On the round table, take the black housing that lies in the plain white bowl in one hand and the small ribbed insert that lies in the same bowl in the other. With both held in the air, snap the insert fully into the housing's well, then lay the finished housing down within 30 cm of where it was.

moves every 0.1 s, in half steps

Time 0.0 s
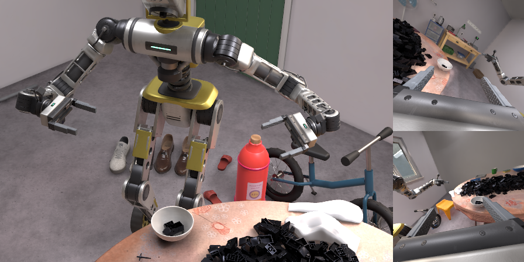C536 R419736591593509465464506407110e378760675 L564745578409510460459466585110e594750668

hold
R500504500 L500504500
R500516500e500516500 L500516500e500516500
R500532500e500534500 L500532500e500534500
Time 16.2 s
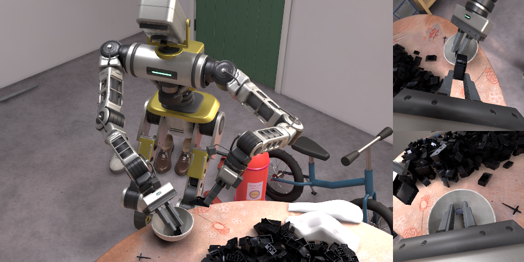C536 R492791530558557442430500429019e430762627 L514773539445579473514540590024e582756609

R490508508503500503500
R491510510504500505500
R489514511506500504500e495510504
R489518511507500506509
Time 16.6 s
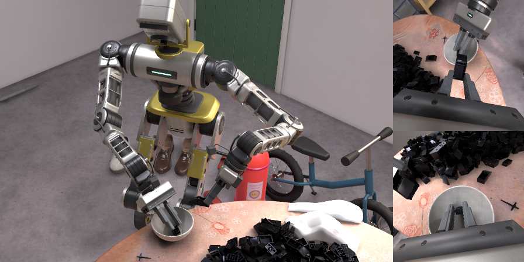C536 R491792532557559443429500429020e428764628 L514773539445579473514541590024e582756609

R490522508507500508500
R492524507507500508500
R495524504
R500518500503500503500
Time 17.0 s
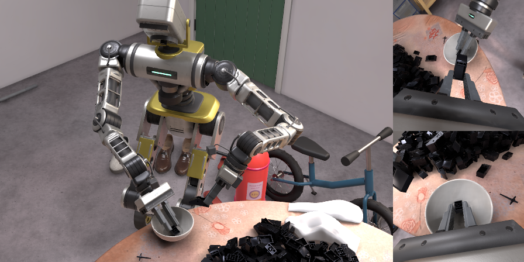C536 R489795533555563445429500429020e428765628 L514773539445579473514540590024e582756609

R500510500503500503500
hold
hold
R501504502503500501510
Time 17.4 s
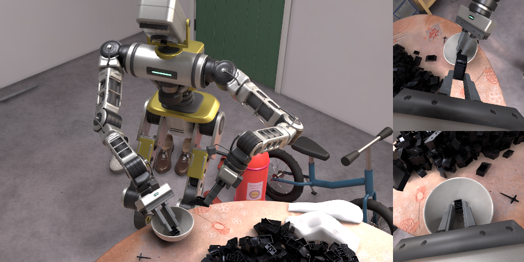C536 R489796533554564446429500429020e428764628 L514773539445579473514540590024e582756609

R501504502503500501505
hold
R502500499500500500500
hold
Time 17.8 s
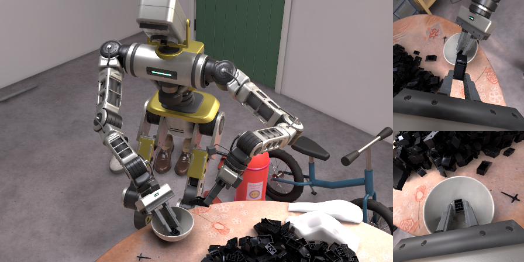C536 R489796533554565446429500429025e429764628 L514773539445579473514540590024e582756609

R498500501501500502500
hold
hold
R500500500500500500475
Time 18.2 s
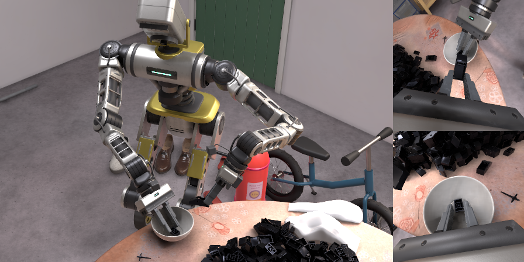C536 R489796533553565446429500429025e428764628 L514773539445579473514540590024e582756609

hold
hold
hold
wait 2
R500490500 L500502500
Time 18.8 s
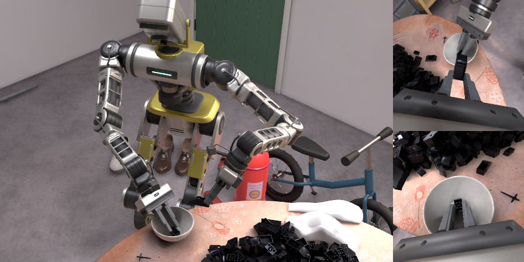C536 R489796533553565446429500429018e428764628 L514773539445579473514540590024e582756609

R500478500 L498504501501500502500
R500460500 L492510501500502504500
R499446503499498503500 L487516501500502504500
R496434510493490509500 L481522501498502507500
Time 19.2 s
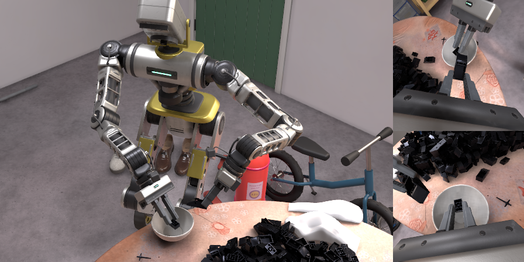C536 R489788533553566446430499429018e427761627 L512775539443578474514541590024e582757609

R491428521486480519500 L479526502499504509500
R485428534477468529500 L481524501499504509500
R483434543469458536500 L481520501500502506500
R484452547466454539500e452490504 L480510504500502504500
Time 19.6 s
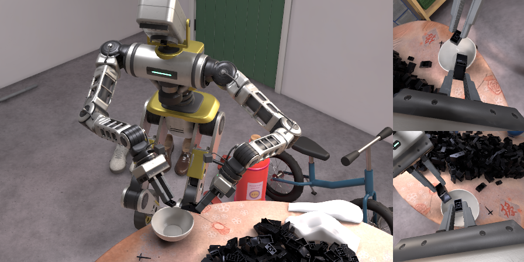C536 R485771542551567447455468417018e417757626 L507780540437574475514542590024e581760610

R488472546466454539500e459496505 L476504505
R497486536470460533500 L466498507
R503496525476468527500 L456492509
R509504512485482517500 L455490511
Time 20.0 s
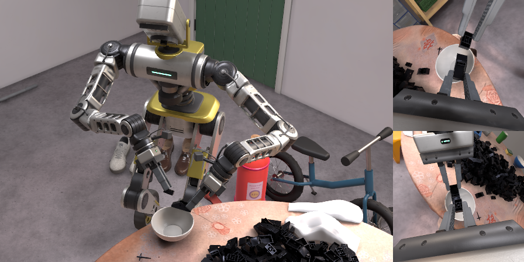C536 R485769549550568446488444418018e410756627 L499779541437573475514542590024e578762608

R513506501494492507500 L459492510
R513504499 L468494506
L478496504
R500502500
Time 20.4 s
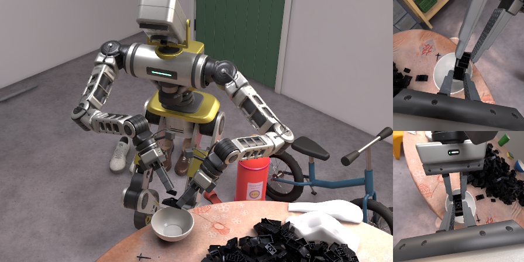C536 R487769549550568447491443418018e411755627 L493778543437573475514542590024e575763606

L498500501
hold
hold
L500500500
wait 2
R506502498501500502500
R511504496
